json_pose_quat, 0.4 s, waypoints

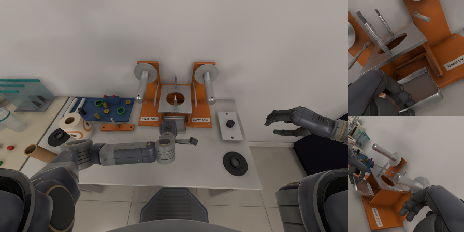R 348 -362 261, 31 35 -88, 59 66 47, 30, tips 14 25 124, 23 70 125, 6 69 126, -10 40 66, -22 39 60. L 430 0 73, 25 -12 -96, -97 -9 -24, 0, tips 15 -40 124, 23 -53 126, 6 -54 125, -10 -43 56, -22 -42 51. Base. Head 0 54. Camera 105 -1 670, 58 0 -81, 0 -100 0
{"right": {"position": [0.348, -0.362, 0.261], "rotation": [0.084, 0.345, 0.907, 0.226], "gripper": 0.030, "thumb": [0.014, 0.025, 0.124], "index": [0.023, 0.070, 0.125], "middle": [0.006, 0.069, 0.126], "ring": [-0.010, 0.040, 0.066], "little": [-0.022, 0.039, 0.060]}, "left": {"position": [0.430, 0.000, 0.073], "rotation": [0.044, -0.726, 0.673, -0.134], "gripper": 0.000, "thumb": [0.015, -0.040, 0.124], "index": [0.023, -0.053, 0.126], "middle": [0.006, -0.054, 0.125], "ring": [-0.010, -0.043, 0.056], "little": [-0.022, -0.042, 0.051]}, "base": [0.000, 0.000, 0.000], "head": [0.000, 0.949]}

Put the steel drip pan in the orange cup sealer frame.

{"right": {"index": [0.024, 0.070, 0.125], "middle": [0.006, 0.070, 0.125], "little": [-0.021, 0.039, 0.060]}, "left": {"position": [0.493, -0.007, 0.040], "rotation": [0.073, -0.722, 0.664, -0.180], "thumb": [0.018, -0.057, 0.117], "index": [0.022, -0.042, 0.122], "middle": [0.005, -0.046, 0.121]}}
